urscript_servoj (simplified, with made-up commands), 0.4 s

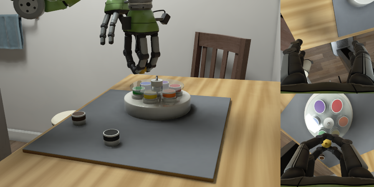R joints -29 7 57 37 44 -126 109, 510 45 130, -1 -1 -100, 82 -57 0, 0, tips 20 -5 145, 18 1 145, -18 2 144, -18 -4 145. L joints 29 -40 62 97 120 159 160, 346 301 166, 11 -12 -99, -28 -96 9, 126, tips 18 74 147, 18 -74 147, -18 -74 147, -18 74 147. Torso joints 803. Base. Camera 771 -701 311, -32 90 -30, 94 33 -3
right: servoj([-0.5133, 0.1217, 0.9952, 0.6393, 0.7756, -2.2008, 1.8985])
right: rq_move(255)
right: set_thumb([0.020, -0.005, 0.145])
right: set_index([0.018, 0.001, 0.145])
right: set_middle([-0.018, 0.002, 0.144])
right: set_ring([-0.018, -0.004, 0.145])
left: servoj([0.5108, -0.6960, 1.0792, 1.6976, 2.0981, 2.7807, 2.7876])
left: rq_move(0)
left: set_thumb([0.018, 0.074, 0.147])
left: set_index([0.018, -0.074, 0.147])
left: set_middle([-0.018, -0.074, 0.147])
left: set_ring([-0.018, 0.074, 0.147])
set_torso([0.803])
set_base([0.000, 0.000, 0.0000])

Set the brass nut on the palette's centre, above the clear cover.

right: servoj([-0.5424, 0.3554, 0.8155, 0.5351, 0.7160, -2.1096, 1.7757])
right: set_thumb([0.019, 0.005, 0.140])
right: set_index([0.018, -0.014, 0.136])
right: set_middle([-0.018, -0.011, 0.136])
right: set_ring([-0.018, 0.011, 0.137])
left: servoj([0.5112, -0.6982, 1.0790, 1.7005, 2.0986, 2.7806, 2.7878])
set_base([0.000, 0.000, -0.0001])
